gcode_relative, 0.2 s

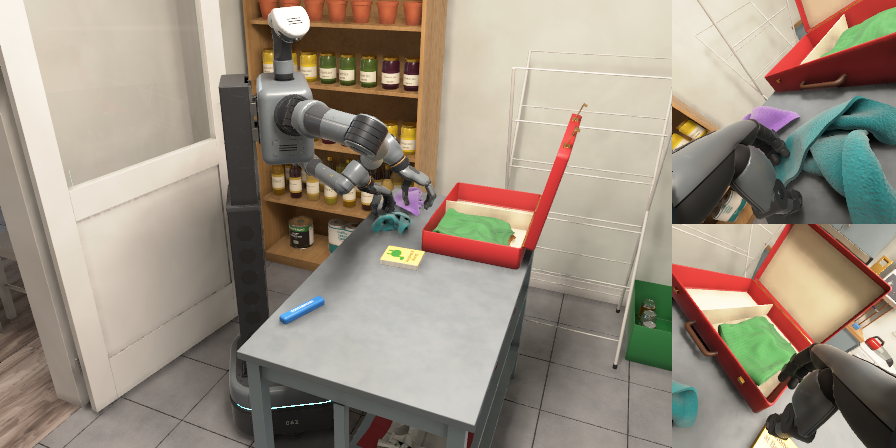R 458 -185 972, -1 -1 -100, 96 -26 -1, 46, tips 16 16 124, 26 78 125, 6 78 125, -15 78 121. L 396 53 828, 7 2 -100, -87 -49 -7, 46, tips 17 -15 124, 26 -78 125, 6 -78 125, -15 -78 121. Base. Camera -27 -1876 1748, 11 89 -44, 99 -13 -2

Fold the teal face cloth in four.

T1 G91 G1 X0.0 Y0.0 Z0.0 A0.0 B0.0 C0.0 S45.7
T2 G91 G1 X0.1 Y-0.2 Z-0.9 A0.0 B0.0 C0.0 S46.0
